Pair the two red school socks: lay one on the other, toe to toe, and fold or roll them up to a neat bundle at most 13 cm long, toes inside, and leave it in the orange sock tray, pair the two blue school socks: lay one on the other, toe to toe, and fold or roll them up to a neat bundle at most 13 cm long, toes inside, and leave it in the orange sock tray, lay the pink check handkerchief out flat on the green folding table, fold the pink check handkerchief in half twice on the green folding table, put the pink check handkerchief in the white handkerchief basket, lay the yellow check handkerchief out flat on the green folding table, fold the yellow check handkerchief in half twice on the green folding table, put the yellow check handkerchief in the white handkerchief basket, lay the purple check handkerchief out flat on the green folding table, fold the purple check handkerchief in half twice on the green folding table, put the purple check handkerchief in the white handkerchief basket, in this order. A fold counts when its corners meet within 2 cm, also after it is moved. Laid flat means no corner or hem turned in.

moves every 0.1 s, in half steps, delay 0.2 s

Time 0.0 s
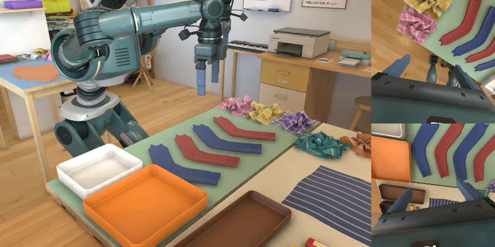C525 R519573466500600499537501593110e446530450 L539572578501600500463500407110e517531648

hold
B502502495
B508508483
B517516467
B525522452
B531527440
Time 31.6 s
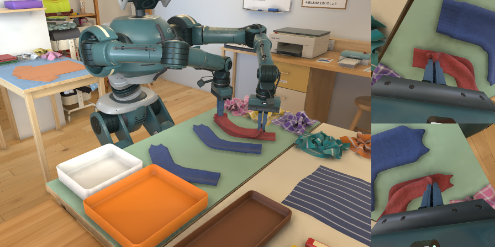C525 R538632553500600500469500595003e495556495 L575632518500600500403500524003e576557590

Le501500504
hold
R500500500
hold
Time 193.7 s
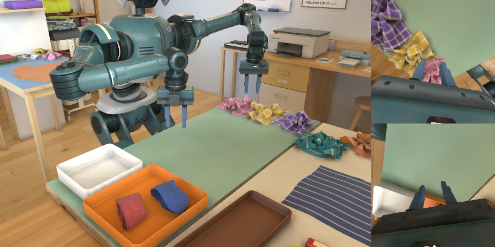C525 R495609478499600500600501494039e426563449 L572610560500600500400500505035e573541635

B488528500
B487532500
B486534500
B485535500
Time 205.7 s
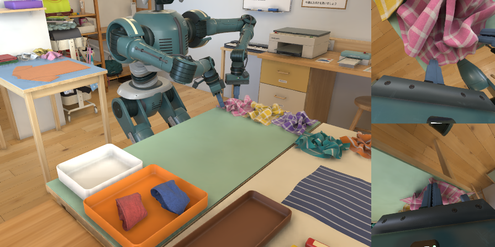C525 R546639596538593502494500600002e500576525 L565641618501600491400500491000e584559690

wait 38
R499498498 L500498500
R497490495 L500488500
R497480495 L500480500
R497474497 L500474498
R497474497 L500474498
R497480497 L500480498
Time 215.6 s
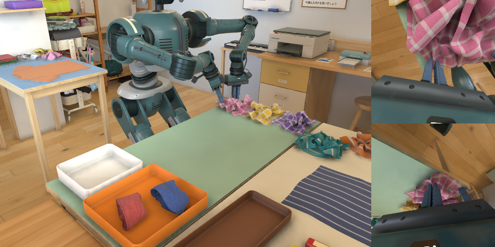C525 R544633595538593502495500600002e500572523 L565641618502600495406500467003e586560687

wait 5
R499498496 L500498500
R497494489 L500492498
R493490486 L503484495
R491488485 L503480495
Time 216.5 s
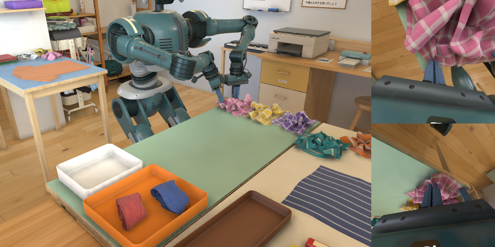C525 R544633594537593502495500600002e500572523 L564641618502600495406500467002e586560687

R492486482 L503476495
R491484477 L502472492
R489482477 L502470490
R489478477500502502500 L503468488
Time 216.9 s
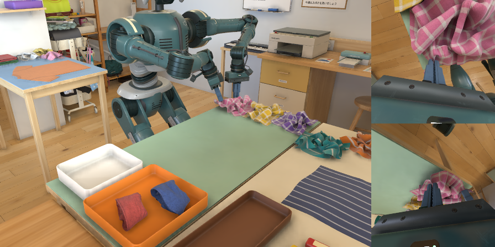C525 R542630590538593502494500600002e497570519 L565636616502600495406500467002e586559687

R489474477501500504500 L501464486
R490472475500500506500 L499462487502502500500
R488470474500500508500 L500460485
R489468477499500510500 L498462483502500500500
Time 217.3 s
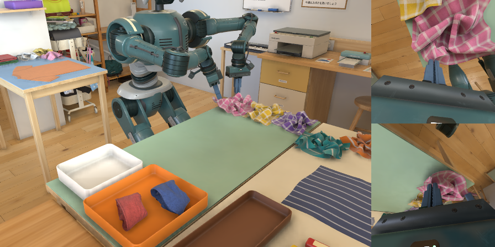C525 R540625586536593502495500600002e494567515 L565630614502600495406500467002e586557686

R489466477499500510500 L498462483
R489466477498500508500 L496462483502500500500e507476479
R489464477498500508500 L495462480502500500500
R489464479500500508500 L493462480504500501500
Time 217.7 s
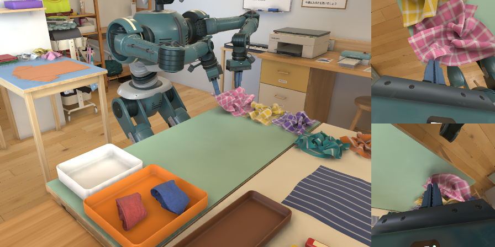C525 R538617580529596501495500600002e491562511 L565620610501600496405500468002e587554683

R491464479500500508500 L493462480
R491464479500500508500 L493462478
R491464479500500508500 L493464480502500500500
R489464479500500508500 L491464479
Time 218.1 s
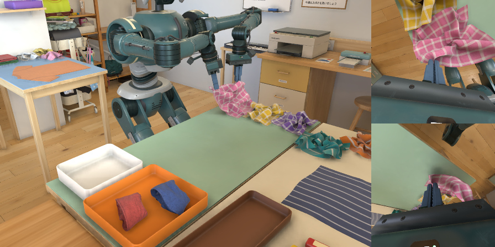C525 R535609575523597501495500600002e487557508 L563611606501600498405500468002e589549677

R489466477500500508500 L491464479502500500500
R489466477500500508500 L491464479
R489466479498500508500 L493464480502500500500
R489466479499500506500 L493464480
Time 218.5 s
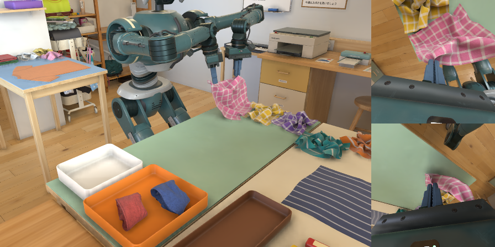C525 R533602570517598501495500600002e484553506 L561603601500600500405500468002e590544671

R487466476500500506500 L491464479e498472475
R487466476500502506500 L489464479
R487466476499502506500 L489464479
R487466478499500506500 L489464479
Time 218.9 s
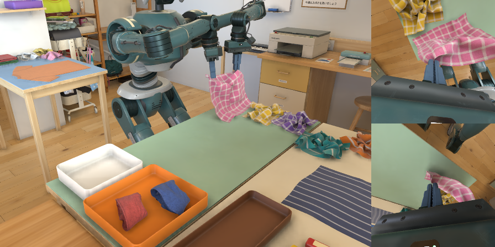C525 R530594565512599501495500600002e481549504 L559595597500600500405500468002e590539665

R487466478500500506500 L489464477
R487468478500500506500 L489466477
R487468476499500506500 L487468478
R487466476499500506500 L487468478
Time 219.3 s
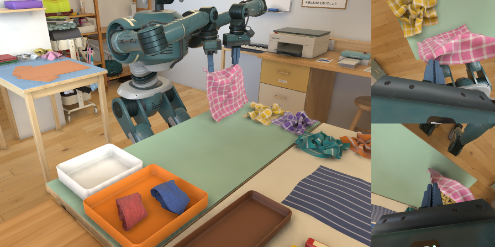C525 R527587560508600501496500600002e477545502 L557587592500600500405500468002e590534660

R488468481 L489468479
R488472481501502504500 L488470481
R490476483500502506500 L490474483
R491478485e486478499 L489478485
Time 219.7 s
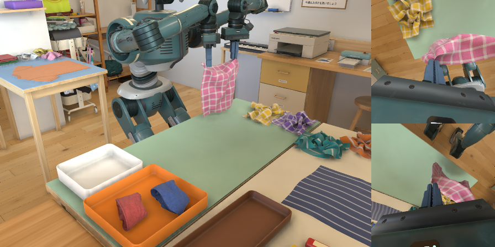C525 R525580556505600500496500600002e474542501 L554580587500600500405500468002e589530654

R491480487499500504500e484472500 L491480485
R493482488e485476500 L493482488
R495486488500500502500e490488499 L494486490
R496488493500500502500e494492500 L494490492
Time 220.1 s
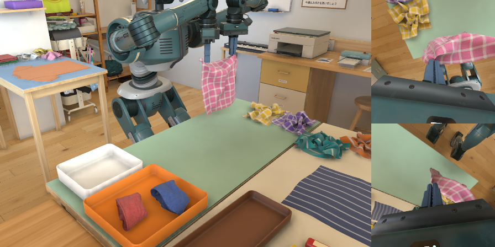C525 R522575552501600500497500600002e470538500 L552575584500600500405500468002e587527650

Re498494501 L497494495
R499498498
hold
hold
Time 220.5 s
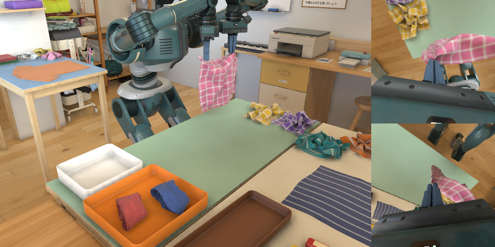C525 R522573551500600500497500600002e469536501 L551573582500600500405500468002e587526648

hold
L500500500
hold
hold
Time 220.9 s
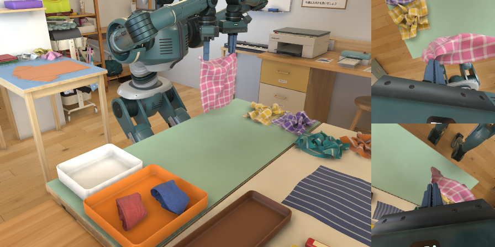C525 R522573551500600500497500600002e469536500 L551573582500600500405500468002e587526648

hold
hold
hold
hold
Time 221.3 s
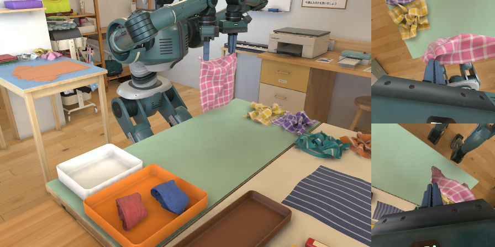C525 R522573551500600500497500600002e469536500 L551573582500600500405500468002e587526648

B504500500
B516500500
B531500500
R505502497 B542501500
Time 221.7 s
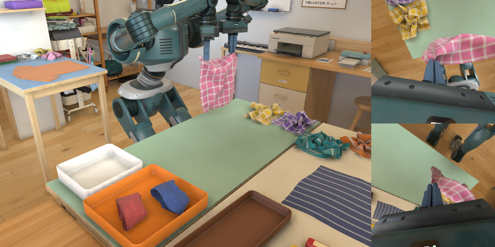C525 R522573550500600499497501600002e469536500 L552573582500600500405500468002e587526647

R505502497501500502500 B543501500
B535501500
R498500501 B518500500
hold
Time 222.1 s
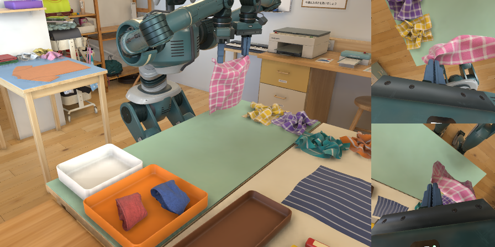C525 R536573538499600500497500600002e481536490 L565573570500600500405500468002e599526637

hold
hold
hold
hold
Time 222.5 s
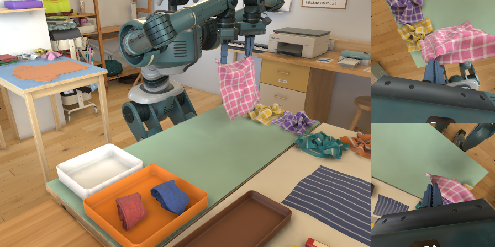C525 R537573537500600500497500600002e484536486 L566573569500600500405500468002e602526634

hold
hold
hold
hold
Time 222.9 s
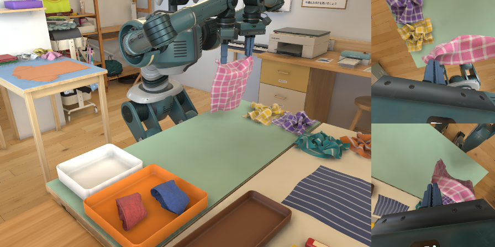C525 R537573537500600500497500600002e484536487 L567573568500600500405500468002e602526634

hold
hold
hold
hold
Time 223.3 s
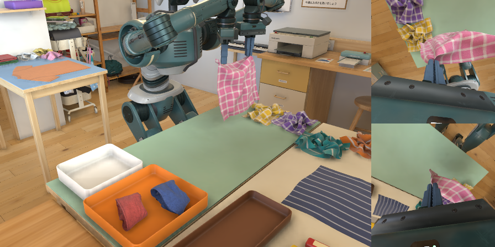C525 R537573537500600500497500600002e484536487 L567573568500600500405500468002e602526634

hold
hold
hold
hold
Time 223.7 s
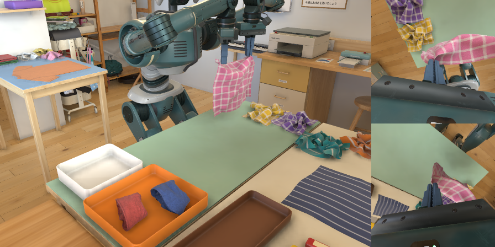C525 R537573537500600500497500600002e484536487 L567573568500600500405500468002e602526634

hold
hold
hold
hold
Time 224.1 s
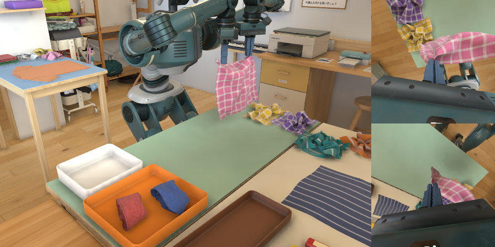C525 R537573537500600500497500600002e484536487 L567573568500600500405500468002e602526634

hold
hold
hold
hold
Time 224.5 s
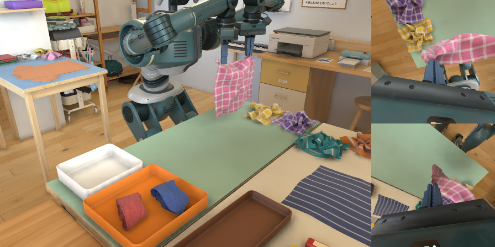C525 R537573537500600500497500600002e484536487 L567573568500600500405500468002e602526634

hold
hold
hold
hold
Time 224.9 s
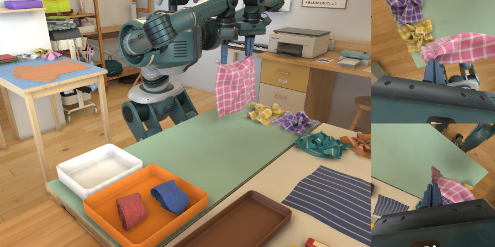C525 R537573537500600500497500600002e484536487 L567573568500600500405500468002e602526634

hold
hold
hold
hold
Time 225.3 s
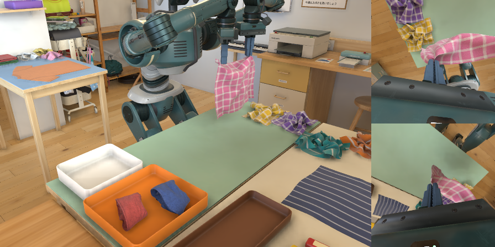C525 R537573537500600500497500600002e484536487 L567573568500600500405500468002e602526634

hold
hold
hold
hold
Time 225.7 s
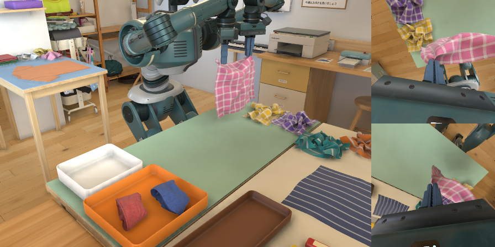C525 R537573537500600500497500600002e484536487 L567573568500600500405500468002e602526634

hold
hold
hold
hold
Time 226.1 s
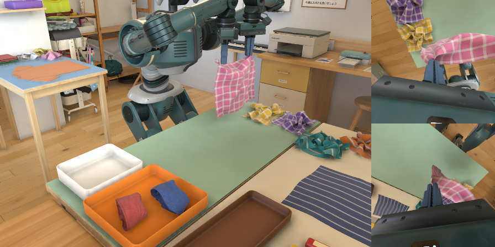C525 R537573537500600500497500600002e484536487 L567573568500600500405500468002e602526634

hold
hold
hold
hold
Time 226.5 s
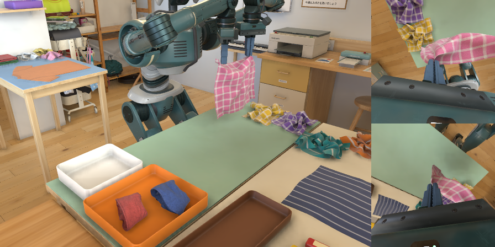C525 R537573537500600500497500600002e484536487 L567573568500600500405500468002e602526634

hold
hold
R497500489 L497500489
R491498477500502500500 L491498477
R486498466500504500500e466492489 L488498466
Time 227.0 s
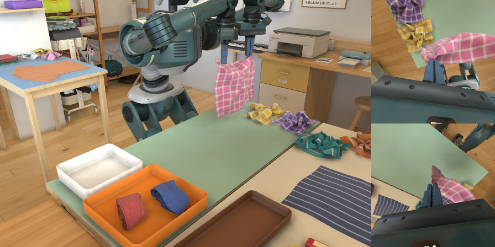C525 R537573537499600500497500600002e484536487 L567573568500600500405500468002e602526634

R484498459500506500500e455484489 L486498459
R484496450500508500500e452492486 L486498451
R486496443500508500500e456506485 L486498443
R487498437500508500500e458512485 L489498439
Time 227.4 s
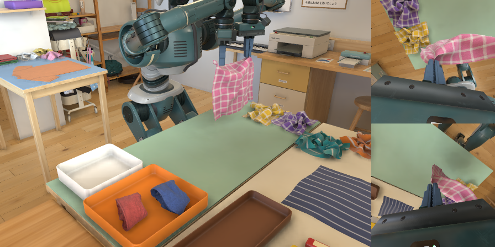C525 R534573529500600500500500600002e477535484 L564573560500600500405500468002e600524627

R491500438500508500500e464510489 L493498438
R496500443498508500500 L496500441
R500500444498508500500 L502500445
R507500448500508500500 L508500451
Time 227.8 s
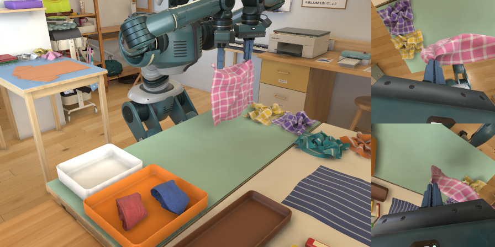C525 R532572516500600500507500600002e469537481 L562572547500600501405500468002e597523615

R512500452500508500500 L514500454
R520502455498510500500 L519502457
R523502456498512500500 L523504456
R527504457500512500500 L527506457
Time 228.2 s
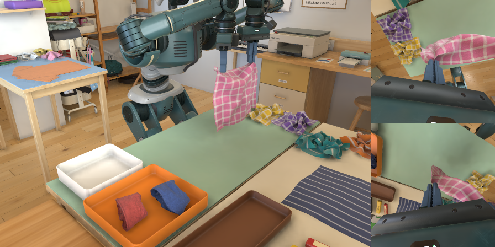C525 R534572505500600500513500599002e466538480 L564572537500600501405500468002e593524606

R530506456500512500500 L530508456e486506474
R532508454498514500500 L532512454
R534508455498514500500 L534514455
R538510454498512500500 L536518455498500500500
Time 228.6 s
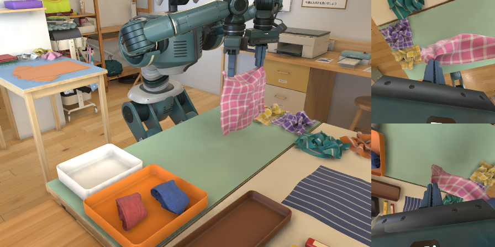C525 R539573497500600500521500598002e469539481 L569573528500600501405500468002e591526599

R538512456500512500500 L537518458
R535510461500512500500 L534516463
R531508467499510498500 L531514469
R525506475499506498500 L523510475
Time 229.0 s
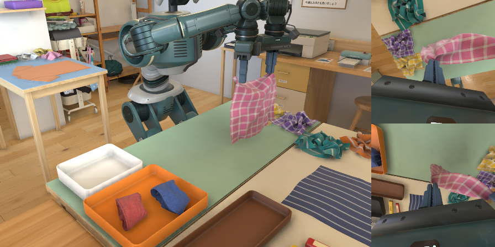C525 R548575486499600501531500595002e475540482 L578577518500600500405500468002e588531592

R518506480500506500500 L518510480
R509510490 L511512490
R502514499 L502512499
R497516503 L497514503e503498503
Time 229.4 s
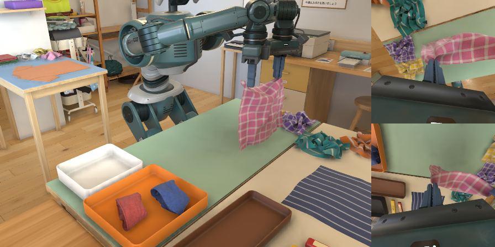C525 R553577481500600500536500593002e480541483 L583580513500600500405500468002e585534587

R495518505e491504496 L495518505
R492520508500498500500e487504495 L492520506
R489520512500496500500e483506494 L489522510
R484524515500496500500 L486522515
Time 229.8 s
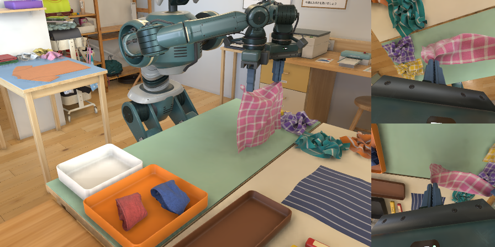C525 R552580481500600500536500593002e479542483 L582583514500600500405500468002e586534588

R481524518500496500500 L483522518
R479526519500494500500 L479524519
R478528521500492500500 L476526521
R476530523502492500500 L476528521
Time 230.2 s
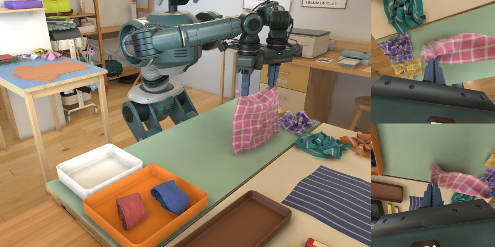C525 R549585485500600500533500595002e475544481 L579588517500600500405500468002e589535591

R475530525502492500500 L478528523
R476530523500492500500 L478528521
R476530523500490500500 L478528523
R476530523500490500500 L478530523
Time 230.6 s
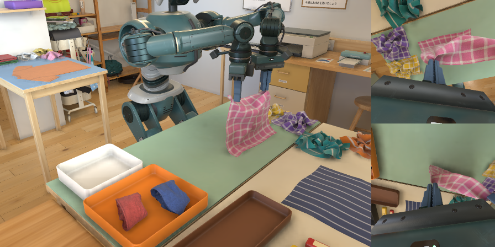C525 R543592490500600500527500596002e470547479 L574594521500600500405500468002e592537594

R478530523502490500500 L476530523e506502508
R476530523502492500500 L476530521
R476530523500492500500 L478528521
R476532521500490500500 L478530521
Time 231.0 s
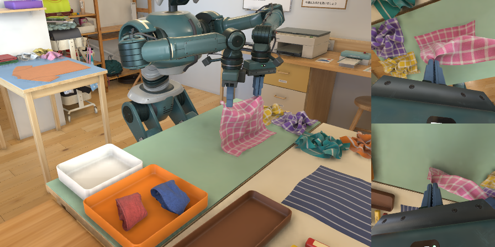C525 R539598494500600500520500598002e465550478 L569600526500600500405500468002e594538596

R478532521500490500500 L478530521
R478532521500490500500 L478530521
R478532523500490502500 L478530521
R476534521500490500500 L478532521
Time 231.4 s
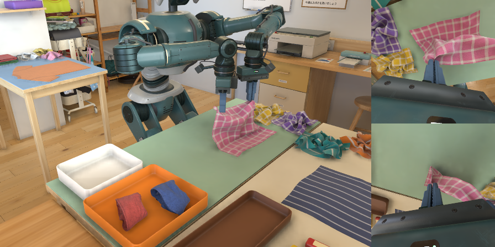C525 R533606499500600500513500599002e461554477 L564607531500600500405500468002e595540597

R476532521500492500500 L481532520
R478532521500492500500 L479530519
R478532521502490500500 L478530521e500506498
R476532521502490500500 L478532521e500506498
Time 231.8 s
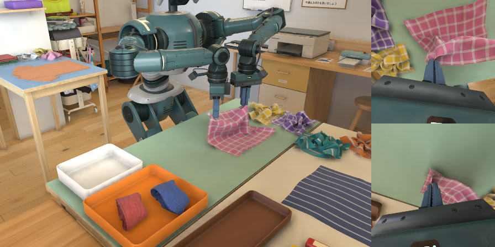C525 R528613504500600500506500600002e458557477 L559614535500600500405500468002e596543598

R476532523500490500500 L478530521e500508498
R478532523500492500500 L476530521e499510496
R476530523500494500500 L478530521
R476530521 L478528521
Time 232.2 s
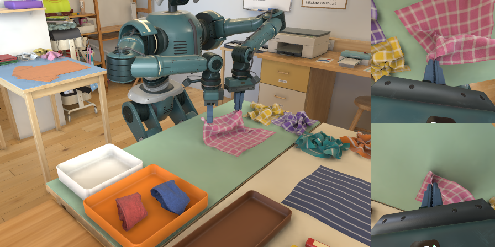C525 R523620509500600500498500600002e455560477 L554621540500600500405500468002e597544598

R476532523 L478528523
R476532523 L476528523
R478530521 L476528521
R478528521 L478528521
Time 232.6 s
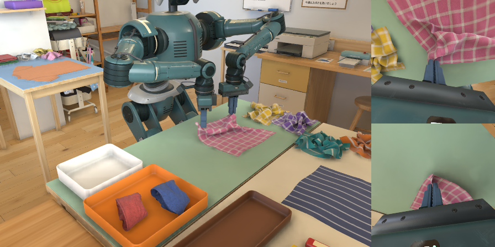C525 R518627513500600500497500600002e453563477 L549628544500600500405500468002e596547597

R476528523 L478528521
R476524521 L478524521
R479520519 L481520518
R481518518 L483518518
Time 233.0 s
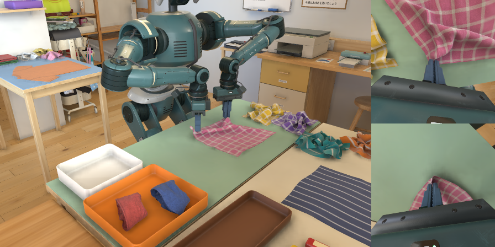C525 R513633518500600500497500600002e451566477 L544634549500600500405500468002e596550595

R483516516 L483516516
R484514515 L484512515e496500493
R484512513 L487510511
R487510511 L489508510
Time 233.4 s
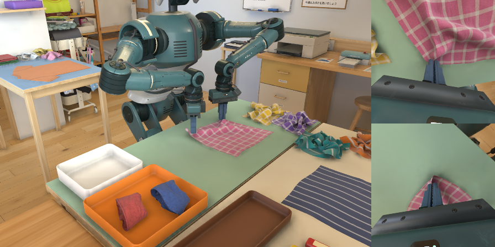C525 R509637522500600500497500600002e449569477 L541638553500600500405500468002e595552594

R491506510 L491508510
R496504507 L495504505
L498502501
R500500500
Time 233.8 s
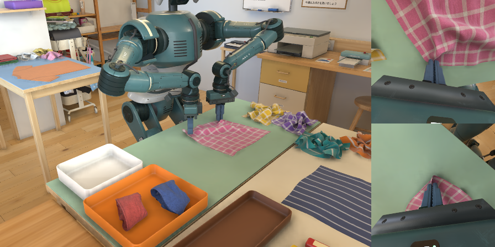C525 R506639524500600500497500600002e448570478 L538639555500600500405500468002e595553593

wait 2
R498498500 L501496502
R496496501 L500494506500504500500
R493494502 L499492510500508500500
R493494502 L501492513500508500500
